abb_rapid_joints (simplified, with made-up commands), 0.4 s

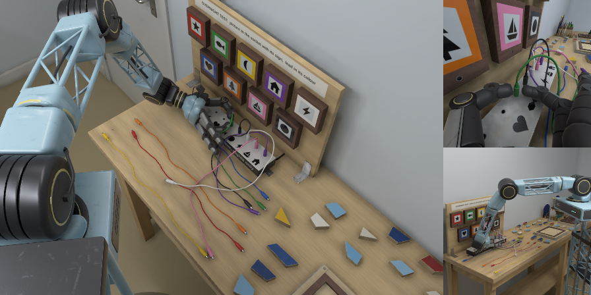R joints 6 89 -13 74 -64 70 -111, 622 -413 66, -39 -89 -26, -91 40 -2, 16, tips 0 -21 158, 30 119 161, 0 18 160, -30 122 159. Torso joints 822. Base. Camera -302 -284 1156, 60 -6 -80, -10 -99 0
MoveAbsJ [5.5,88.6,-12.6,73.6,-63.6,70.1,-111.1], v10, fine, tool0;
g_MoveTo 15.7;
Set_thumb [0.0,-20.6,157.7];
Set_index [30.3,119.3,161.5];
Set_middle [0.0,18.5,159.5];
Set_ring [-30.3,122.3,158.9];
Set_torso [822.4];
Set_base [0.0,0.0,0.0];

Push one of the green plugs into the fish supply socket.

MoveAbsJ [6.2,86.6,-12.0,75.7,-63.8,68.0,-111.6], v30, fine, tool0;
g_MoveTo 17.6;
Set_thumb [0.0,-22.0,157.8];
Set_index [30.3,125.0,157.0];
Set_middle [0.0,19.2,159.5];
Set_ring [-30.3,124.2,157.4];
